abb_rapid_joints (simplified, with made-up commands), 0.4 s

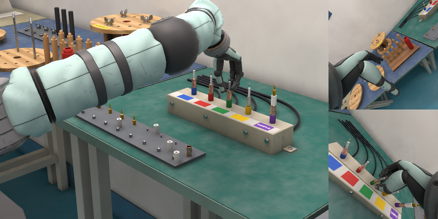R joints 111 45 -93 64 -117 66 -147, 721 -132 104, 1 0 -100, 100 0 1, 16, tips 12 25 104, 20 56 105, 5 51 105. L joints -14 93 74 107 140 -122 61, 372 467 290, 0 0 -100, -100 0 0, 81, tips 13 10 103, 18 -89 104, 3 -90 105. Torso joints 163. Base. Camera -185 -946 544, 61 70 -38, 75 -66 -2
T_ROB_R: MoveAbsJ [111.3,44.6,-93.1,64.3,-117.4,66.3,-147.0], v10, fine, tool0;
T_ROB_R: g_MoveTo 16.0;
T_ROB_R: Set_thumb [12.3,24.9,104.4];
T_ROB_R: Set_index [19.6,56.5,104.7];
T_ROB_R: Set_middle [5.0,50.5,104.7];
T_ROB_L: MoveAbsJ [-13.9,93.3,74.2,106.7,140.0,-122.2,60.7], v10, fine, tool0;
T_ROB_L: g_MoveTo 80.6;
T_ROB_L: Set_thumb [12.7,10.3,103.3];
T_ROB_L: Set_index [17.8,-89.0,104.3];
T_ROB_L: Set_middle [3.5,-89.5,105.2];
Set_torso [163.2];
Set_base [0.0,0.0,0.0];

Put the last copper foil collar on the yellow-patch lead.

T_ROB_R: MoveAbsJ [114.8,46.1,-92.9,64.8,-115.5,69.8,-150.1], v100, fine, tool0;
T_ROB_R: g_MoveTo 19.0;
T_ROB_R: Set_thumb [12.5,24.9,103.8];
T_ROB_R: Set_index [19.6,54.5,105.7];
T_ROB_R: Set_middle [5.7,55.8,106.2];
T_ROB_L: MoveAbsJ [-14.0,93.1,74.7,106.8,140.3,-122.6,60.9], v10, fine, tool0;
Set_base [0.2,0.2,0.0];
